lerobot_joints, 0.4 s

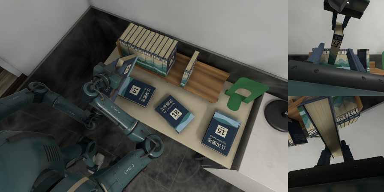R joints 56 19 -62 115 -1 -92 75, 548 -37 1073, 92 2 -39, 5 98 18, 28. L joints 46 16 -103 92 -79 -92 -82, 454 -13 973, 85 -14 52, -4 -98 -19, 62. Torso joints 418. Base. Camera 262 -362 1695, 30 24 -92, 49 -87 -7
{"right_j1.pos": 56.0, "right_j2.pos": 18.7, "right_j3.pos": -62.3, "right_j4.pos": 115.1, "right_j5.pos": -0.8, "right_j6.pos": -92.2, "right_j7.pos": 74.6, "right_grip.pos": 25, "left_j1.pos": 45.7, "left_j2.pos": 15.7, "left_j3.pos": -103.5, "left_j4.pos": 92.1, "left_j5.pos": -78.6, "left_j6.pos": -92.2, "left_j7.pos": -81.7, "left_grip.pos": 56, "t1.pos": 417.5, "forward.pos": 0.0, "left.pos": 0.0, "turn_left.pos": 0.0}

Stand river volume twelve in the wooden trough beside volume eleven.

{"right_j1.pos": 55.9, "right_j2.pos": 18.9, "right_j3.pos": -62.6, "right_j4.pos": 115.3, "right_j5.pos": -1.6, "right_j6.pos": -91.9, "right_j7.pos": 74.8, "right_grip.pos": 1, "left_j1.pos": 49.6, "left_j2.pos": 14.9, "left_j3.pos": -99.5, "left_j4.pos": 89.8, "left_j5.pos": -74.5, "left_j6.pos": -86.8, "left_j7.pos": -80.4, "left_grip.pos": 56, "t1.pos": 417.6, "forward.pos": 0.0, "left.pos": -0.1, "turn_left.pos": 0.0}
